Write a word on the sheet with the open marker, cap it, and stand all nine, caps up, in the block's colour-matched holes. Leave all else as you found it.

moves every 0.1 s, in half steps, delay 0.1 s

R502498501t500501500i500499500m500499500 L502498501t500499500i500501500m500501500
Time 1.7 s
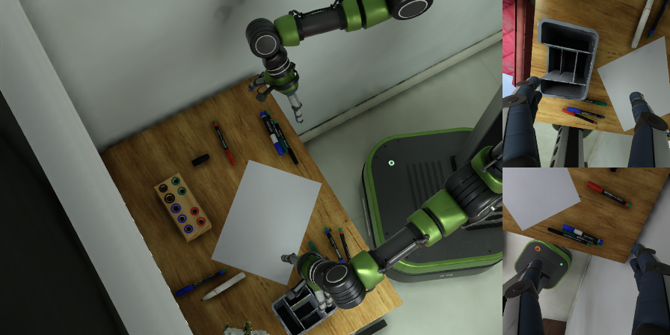C569 R513944465491600496422496562126t500425646i512574647m488574647e587873500 L529952349490599501437493577126t500575645i512426647m488426647e616878383

R504500508504488505500t500509500i500491500m500491500 L501498508494512501500t500491500i500509500m500509500
R506502515507470513500t500512500i500488500m500488500 L497496520486532502500t500488500i500512500m500512500
R510504523511450521500t500511500i500489500m500489500 L494494533476554502500t500489500i500511500m500511500
R512504530513436528500t500510499i500490499m500490499 L494492541470570502500t500489500i500511500m500511500
R516504535517428531500t500511500i500489500m500489500 L493490545468578503500t500489500i500511500m500511500
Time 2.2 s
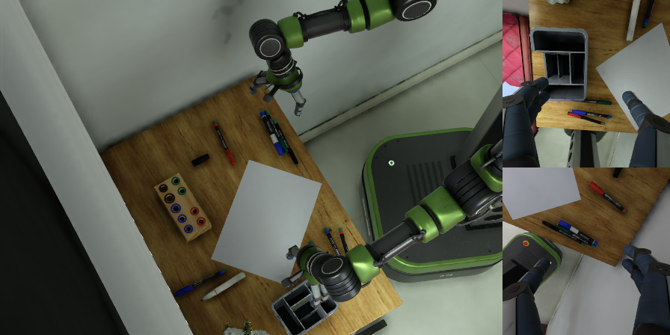C569 R514945468481598498410484541103t500439646i512559647m488559647e591875500 L528952353488599492459502591104t500561646i512440647m488440647e616878385

R515502537518422529500t500511500i500489500m500489500 L492490547468580503500t500489500i500511500m500511500
R516498538522422527500t500512500i500488500m500488500 L492490547469580504500t500489500i500511500m500511500
R515496537522420524500t500511500i500489500m500489500 L492490547470582502500t500489500i500511500m500511500
R517494536523420523500t500511500i500489500m500489500 L492488547470582502500t500489500i500511500m500511500
R517490536524420521500t500511500i500488500m500488500 L492488547469582501500t500489500i500511500m500511500
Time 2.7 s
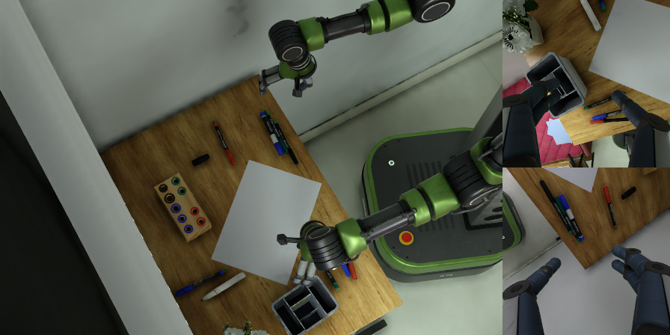C569 R516944475465593496407464487072t500455646i512544647m488544647e601879502 L526950362478595481512523597073t500546646i512455647m488455647e615879389

R519486538525422520500t500512500i500488500m500488500 L493486548469582501500t500489500i500512500m500512500
R519484538528422517500t500512500i500488500m500488500 L493486548470582499500t500488500i500512500m500512500
R519480538530422513500t500512500i500488500m500488500 L493484548473582499500t500488500i500512500m500512500
R517478536533420513500t500506499i500495499m500495499 L493484548473582499500t500487500i500513500m500513500
R519474535534422511500t500522492i500483495m500483495 L493484548471582498500t500493498i500506499m500506499
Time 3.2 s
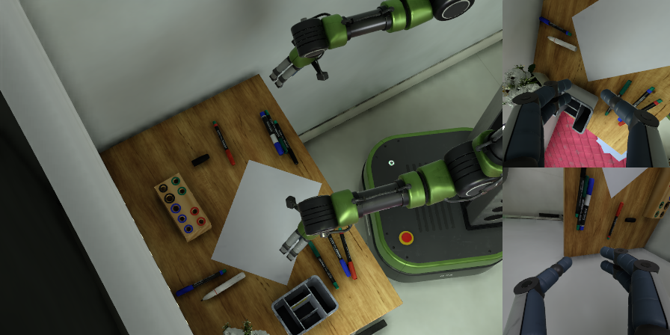C569 R520941484457590489442464427036t500473646i512526647m488526647e615883506 L524947373462590478568543559035t500527646i512474647m488474647e617880395

R521472534537422508500t500506498i500495499m500495499 L493482548471582498500t500478492i500517495m500517495
R521468534538424507500t500519493i500485496m500485496 L493480548472582496500t500494499i500505499m500505499
R520468533540424504500t500492503i500504502m500504502 L495480549472582496500t500483494i500514496m500514496
R519468530539430502500t500492504i500505502m500505502 L495478549471582495500t500508504i500495502m500495502
R518470526536438503500 L495478549471582495500t500509503
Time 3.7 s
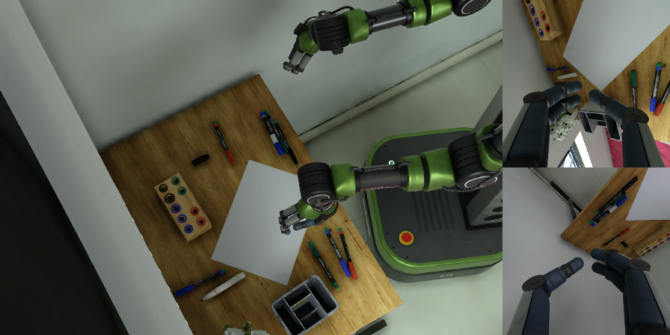C569 R524934491459591490495487401021t500481644i512519645m488519645e627884510 L522943384453587486588547499005t500510641i512488644m488488644e619881399

R514478518526456502500t500495502 L492474549471582492500
R510488510516476502500 L495474549471582492500
L495474549471582492500
R502498501 L496474550469582491500
L496472550469580491500
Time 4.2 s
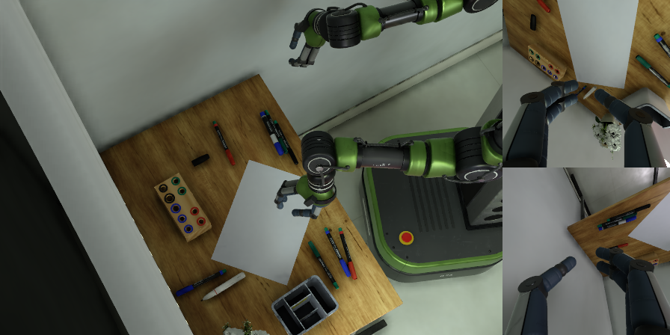C569 R526932494460591493515499401029t500476646i512522646m488522646e631884511 L520938394452588496570535438024t500521645i512480646m488480646e621881403

L496470550467580490500
L496472548470576489500
L497474543472568491500
L498482532478550493500
hold
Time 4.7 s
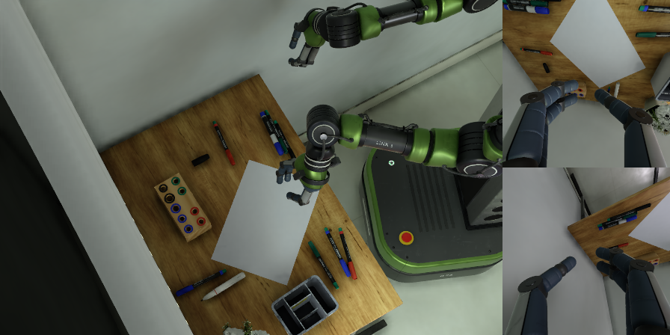C569 R525932494460591493514499401029t500476646i512522646m488522646e631884511 L519932404459591501528514405024t500521645i512480646m488480646e622881406

L502496504496510499500
hold
L503498500
hold
hold
hold
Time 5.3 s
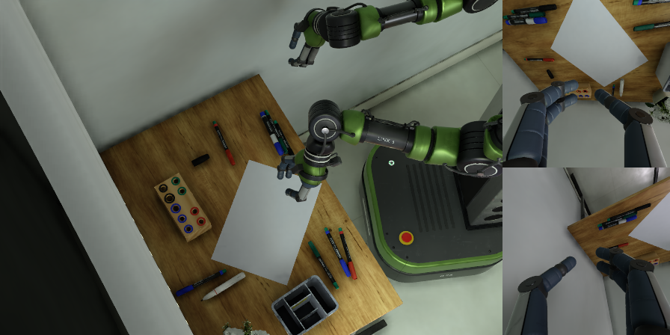C569 R525932494460591493514499401029t500476646i512522646m488522646e631884511 L519932405459591501524512404024t500521645i512480646m488480646e623882406

R503498500 L504498501
hold
R504498498
hold
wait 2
B501500501
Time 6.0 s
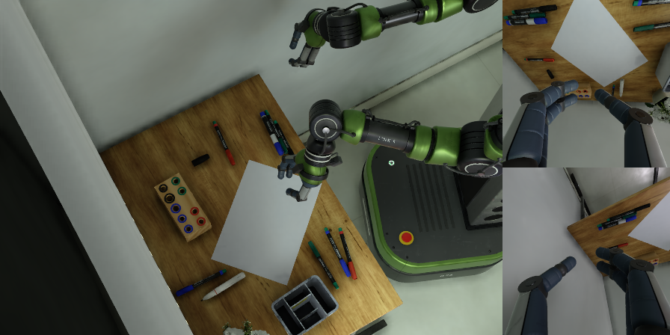C569 R526931494460591493514499401029t500476646i512522646m488522646e631884511 L519931405459591501524512404024t500521645i512480646m488480646e623882406

B506500504
B516499511
B527498519
B537497527
B545497532
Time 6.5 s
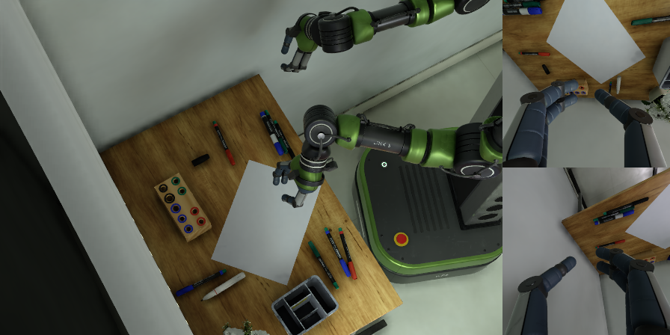C569 R515931487460591491519499402029t500476646i512522646m488522646e619884510 L514931398459591499529512405024t500521645i512480646m488480646e616882404

B552497537
B556498540
B557498541
B556498541
B553497539
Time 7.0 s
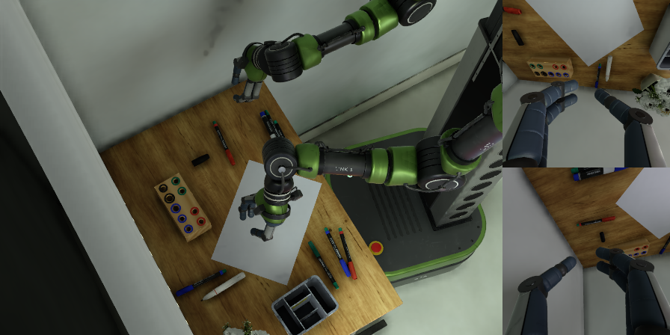C569 R483932463462591486533499406029t500476646i512522646m488522646e584884501 L494932375460591493542512410024t500521645i512480646m488480646e596882395

B548498535
B541498530
B533498524
B523498517
B512499509
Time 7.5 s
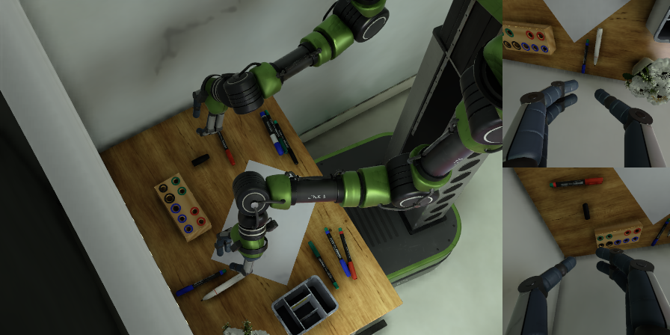C569 R465932445463591482542499409029t500476646i512522646m488522646e563884493 L484932358461591489550512414024t500521645i512480646m488480646e585882389

hold
hold
hold
hold
R496502499
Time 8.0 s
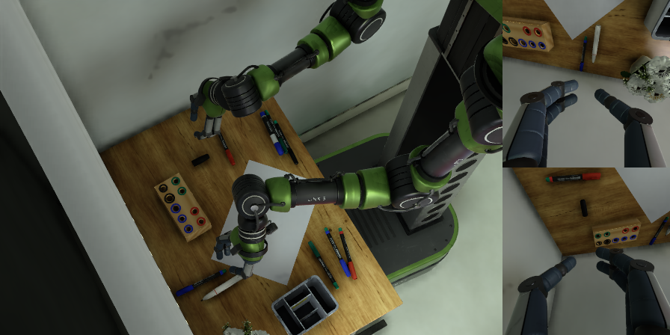C569 R465931443463591482543499410029t500476646i512522646m488522646e560884491 L485931357460591489551512415024t500521645i512480646m488480646e583882387

hold
hold
hold
hold
hold
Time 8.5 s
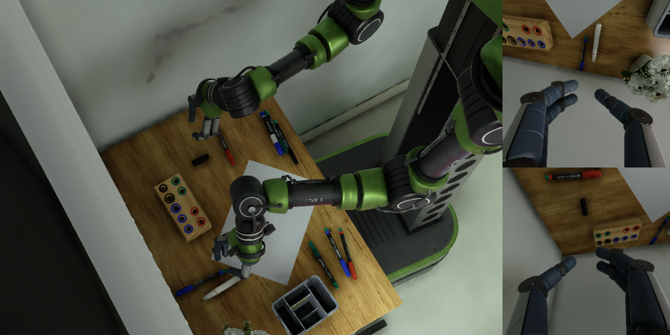C569 R464931443463591482543499410029t500476646i512522646m488522646e559884491 L484931356461591489551512415024t500521645i512480646m488480646e583882387

R502506501e497508498 L502506501e496506499
R500518500e497520498 L500518500e496518499
R500534500e497534498 L500534500e497534500
R500546500e498546499 L500546500e498544499
R502558501e498550499 L503558500e498550499
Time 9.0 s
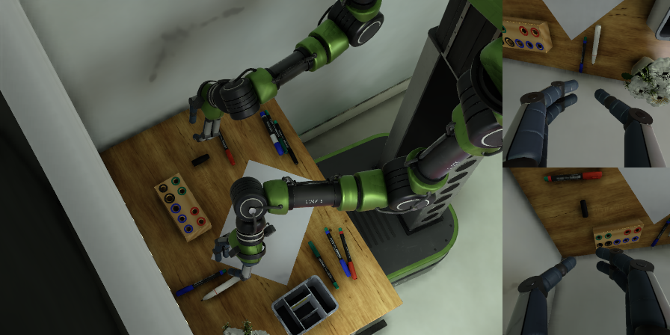C569 R463937443463591482543499410029t500476646i512522646m488522646e559889491 L483937356461591489551512415024t500521645i512480646m488480646e582886387

R503560500e498552499 L503560500e498552499
R503558500e498552499 L503558500e498552499
R503554500e498552499 L502554501e498552499
R502548501e498552499 L502548501e497552500
R502548501e498552499 L502548501e497552500
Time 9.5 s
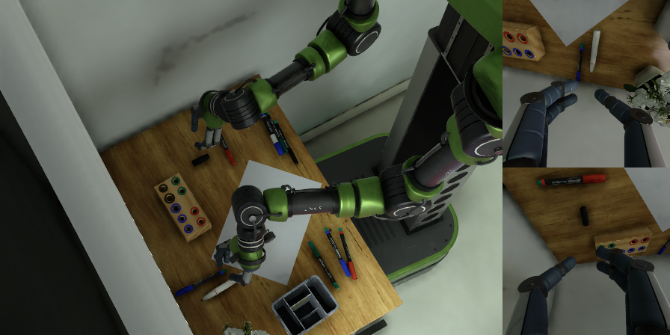C569 R464949443463591482543499410029t500476646i512522646m488522646e559900491 L484949356461591489551512415024t500521645i512480646m488480646e582898387

R502548501e498552499 L502548501e498552499
R502552501e498552499 L502550501e498552499
R502550501e498552499 L502550501e498552499
R502552501e498552499 L503550500e498552499
R503550500e498552499 L503550500e498552499
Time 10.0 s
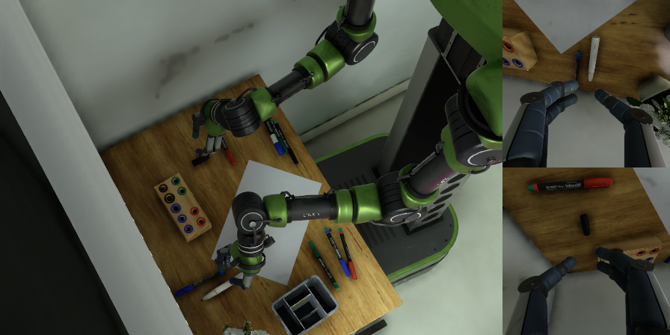C569 R464961443463591482543499410029t500476646i512522646m488522646e559911491 L484961357461591489551512415024t500521645i512480646m488480646e582909387

R503552500e498552499 L503552500e498552499
R503550500e498552499 L502552501e497552500
R502548501e498552499 L502548501e497552500
R502540501e498552499 L500538500e497552500
R500526500e498542499 L500526500e497540500
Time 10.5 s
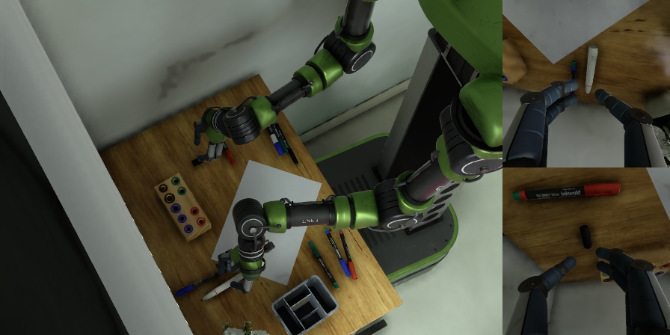C569 R464972443463591482543499410029t500476646i512522646m488522646e559923491 L484972356461591489551512415024t500521645i512480646m488480646e582920387

R500512500
hold
hold
hold
hold
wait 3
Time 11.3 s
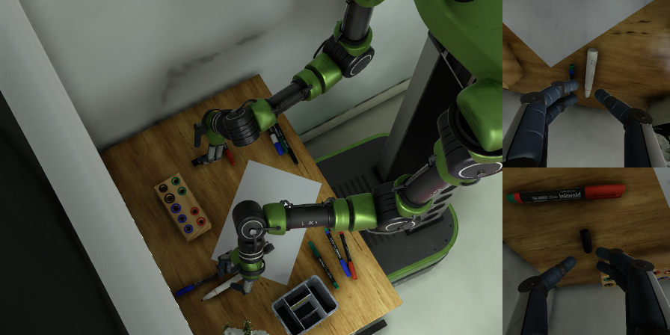C569 R463973443463591482543499410029t500476646i512522646m488522646e559926491 L483973356461591489551512415024t500521645i512480646m488480646e582923387

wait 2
R498512496513494477500 L500512497507500475500
R492524494524488456500 L496526495514500453500
R489534491530486445500 L492534494517502440500
R489538491527486450500 L492538494516502444500
R495538494520490465500 L498538496511502460500
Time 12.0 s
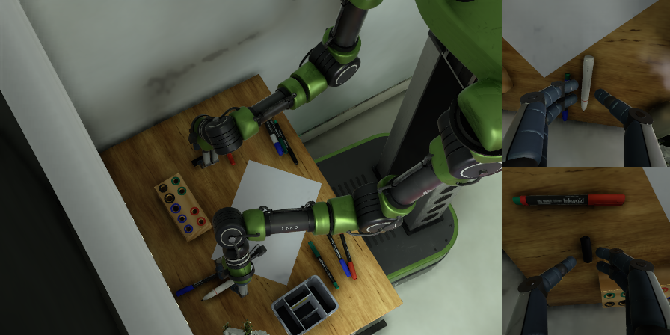C569 R462979442490599495549500413029t500476646i512522646m488522646e546924481 L483979356489599497553503415024t500521645i512480646m488480646e565917384

R501534498512494479500 L503534500506500477500
R504528501 L504530501503500490500
R504520501502500497500 L504522501
R502514501
L500506500
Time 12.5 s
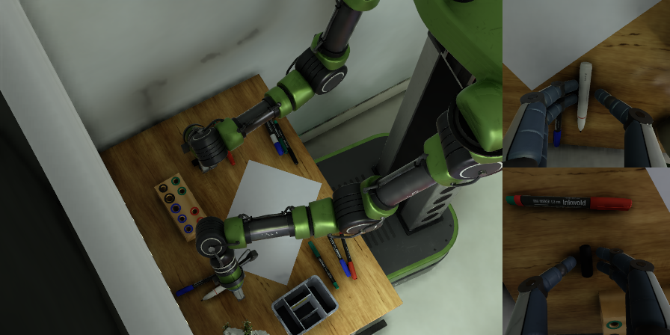C569 R463985442500600500551500414029t500476645i512522646m488522646e541923478 L483985355500600500553500415024t500521645i512480646m488480646e558914383

hold
hold
hold
Rt500505500i500496500m500496500 Lt500496501i500504501m500504501
hold
Ri500495500m500496500 Lt500496500i500504500m500504500
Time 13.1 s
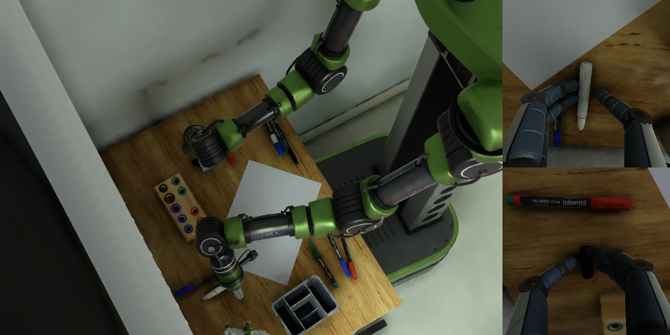C569 R462985442500600500551500414024t500479645i512520646m488520646e541923477 L483985355500600500553500415021t500520646i512482647m488482647e558913383

Rt500505500i500495500m500496500 Lt500494500i500506500m500506500
Rt500505500i500496500m500496500 Lt500494500i500506500m500506500
Rt500505500i500495500m500496500
Rt500505500i500495500m500496500 Lt500499500i500506500m500506500
Rt500501500i500495500m500495500 Lt500495498i500503499m500504499
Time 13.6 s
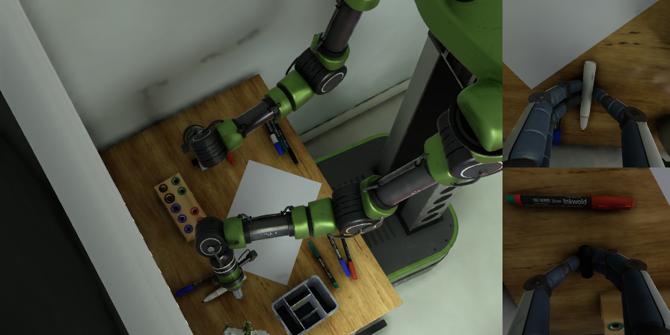C569 R462985442500600501551501414015t500482646i512514647m488515647e541923477 L483984355500600499553499415012t500517646i512487647m488487647e558913383

Rt500503499i500498499m500498499 Lt500488495i500507496m500507496
Rt500509496i500494497m500495497 Lt500482492i500511495m500511495
Rt500516494i500490496m500491496 Lt500482492i500512495m500512495
Rt500517493i500489496m500489496 Lt500484493
Ri500489496
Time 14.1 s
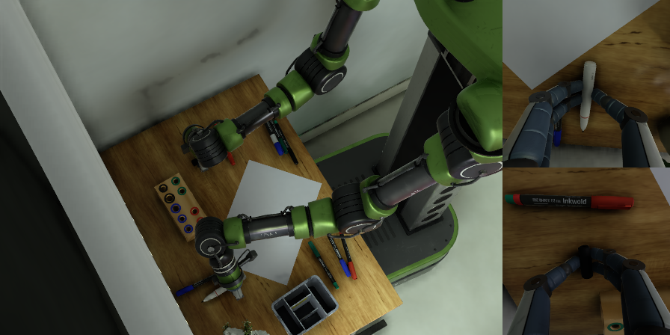C569 R462985442500600500551500414012t500484645i512513646m488514646e541923477 L483985355500600500553500415009t500515645i512488646m488488646e558914383

Rt500515494
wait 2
R501488498 L504492501
R503476500500498500500 L504476501502498501500
R507460498502492504500 L500462503505488506500
R518454494504484508500 L494456505512476514500
R539454485508468516500 L489462511523456523500
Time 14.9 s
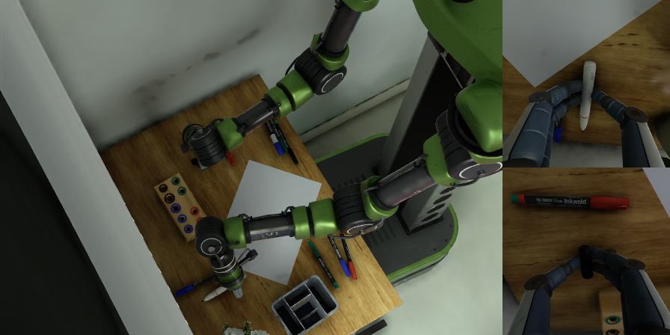C569 R463981442499600501553501415012t500485645i512513646m488514646e543924478 L483981356498600502556503417010t500515645i512488646m488488647e560915383

R563462478511450521500 L483470515532442530500
R585472472513438525500 L478476521538432532500
R597480469515432527500 L476480527540428534500
R606488468513430525500 L474480533542428530500
R607496470513428523500 L476480537543426526500
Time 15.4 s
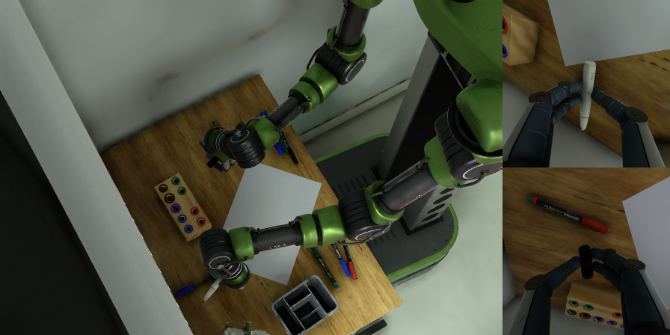C569 R478974436481598506580519443012t500485645i512513646m488514646e559926491 L478975360471594519582535454010t500515645i512488646m488488647e564916379

R602504473511428521500 L476478540545426520500
R597512477512428520500 L478476541546426516500
R583522481511432519500t500514494i500488495m500488495 L480474542548426510500
R568532487511442516500 L481474544549426505500
R542536492505462509500 L484474543553426501500
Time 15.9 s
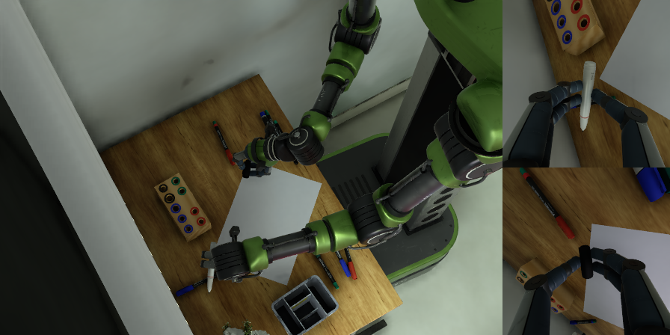C569 R498975431463593501593537494012t500485645i512513646m488514646e566923511 L472970369446581525584551518010t500515645i512488647m488488647e570919379

R520534498 L487474543552428498500
R506524499500494500500 L489478540555430495500
L490480538557430491500
L493488535557432489500
L495492532558434487500
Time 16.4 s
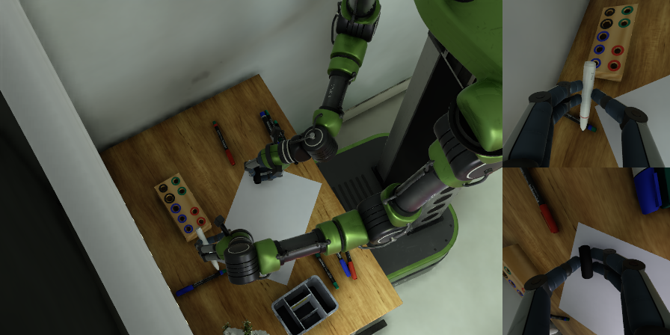C569 R501981430461592498592539506012t500485645i512513646m488514646e566923513 L468965378436573523560528575009t500515645i512488647m488488647e576921380

L498502529558436484500
L500510523555440485500
L502522514539458490500t500485494i500513494m500513494
L502530507
L502524501
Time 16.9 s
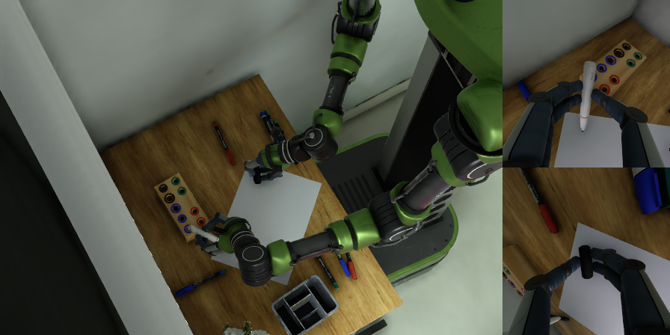C569 R501981430461592498592539506012t500485645i512513646m488514646e566923513 L468966383434572523525492597009t500515645i512488646m488488647e581923382

hold
hold
hold
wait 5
R502510501t500520491i500482492m500483493 L499508502t500479490i500517492m500518492
R502520501t500523489i500480491m500481492 L497516500501500498500t500476489i500519491m500520491
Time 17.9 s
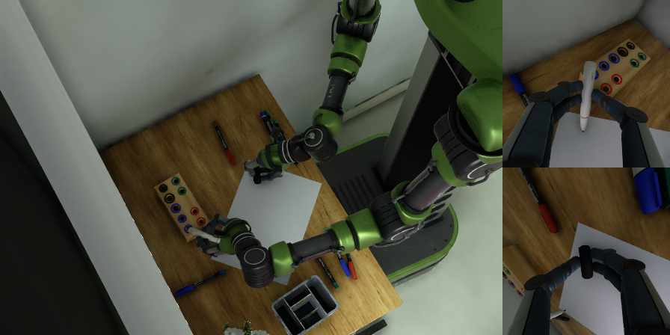C569 R501981430461592498592539506012t500485645i512513646m488514646e566923513 L468969383434571523522490597009t500515645i512488646m488488646e582923382

R500524500i500480490m500481491 L497520500t500476488i500520490m500520490
R500516500 L498516499
L496512495
Rt500524487i500482492m500482492 L491504488
R502504501 L492502481
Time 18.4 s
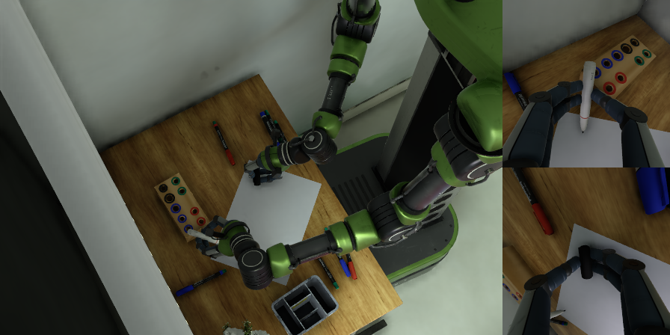C569 R501984430461592497592539506011t500485645i512512645m488513645e566923512 L467973383434572523522489597009t500514645i512488646m488489646e579922381

L496500476
L504500475
L513500477
L521498483
L525498487
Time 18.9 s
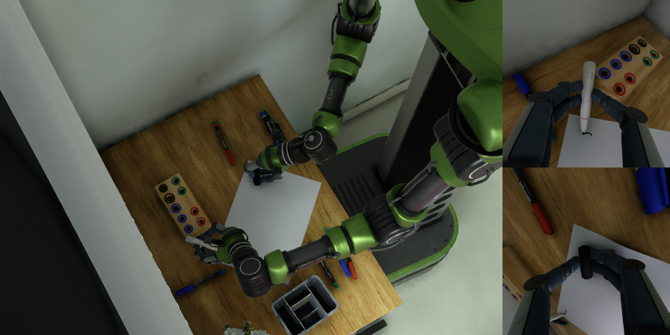C569 R501984430461592497592539506011t500485644i512512645m488513645e566923512 L467973378434572523522489597009t500514645i512488646m488489646e579922380

L528500497
L528498504
L524500511
L521498516
L511500521
